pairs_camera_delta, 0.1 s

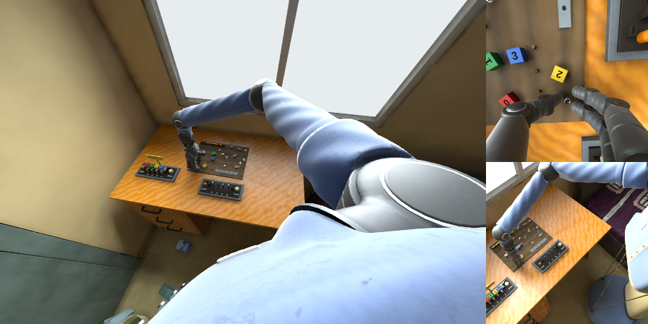R -305 18 1077, 0 60 80, -30 76 -57, 16, tips 0 -20 177, 15 18 178, -15 18 178. Base. Head -30 53. Camera 1665, 0 -60 -80

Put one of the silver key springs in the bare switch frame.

position x=-1 y=+4 z=+5 rotation rx=+0.1 ry=-0.1 rz=+0.1 grip=+1 thumb thumb_x=+0 thumb_y=+1 thumb_z=+1 index index_x=+0 index_y=+1 index_z=+0 middle middle_x=+0 middle_y=+0 middle_z=+0
